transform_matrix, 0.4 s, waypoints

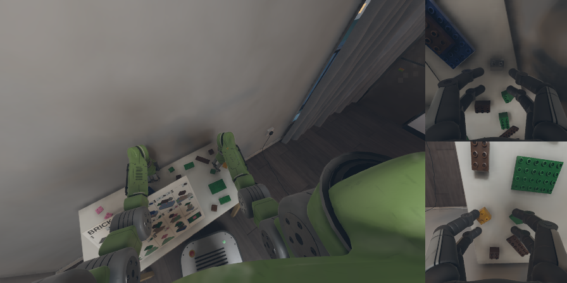R 506 -206 67, 0 1 -100, -27 96 1, 57, tips 19 -36 147, 18 36 147, -18 36 147, -18 -36 147. L 559 196 68, 6 -1 -100, 100 -5 6, 42, tips 18 29 146, 18 -29 146, -18 -29 146, -18 29 146. Base. Camera 105 -21 907, 57 -17 -81, -29 -96 0
right matrix: -0.962 -0.272 0.001 0.506 -0.272 0.962 0.011 -0.206 -0.004 0.010 -1.000 0.067; gripper: 0.057; thumb: 0.019 -0.036 0.147; index: 0.018 0.036 0.147; middle: -0.018 0.036 0.147; ring: -0.018 -0.036 0.147
left matrix: 0.048 0.997 0.059 0.559 0.999 -0.048 -0.006 0.196 -0.003 0.059 -0.998 0.068; gripper: 0.042; thumb: 0.018 0.029 0.146; index: 0.018 -0.029 0.146; middle: -0.018 -0.029 0.146; ring: -0.018 0.029 0.146
base: 0.000 0.000 0.000

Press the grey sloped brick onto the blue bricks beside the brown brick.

right matrix: -0.962 -0.272 0.000 0.506 -0.272 0.962 0.011 -0.206 -0.003 0.010 -1.000 0.067; index: 0.018 0.037 0.147; middle: -0.018 0.035 0.147
left matrix: 0.043 0.997 0.059 0.558 0.999 -0.043 -0.006 0.196 -0.004 0.059 -0.998 0.065; gripper: 0.043; middle: -0.018 -0.028 0.146; ring: -0.018 0.028 0.146
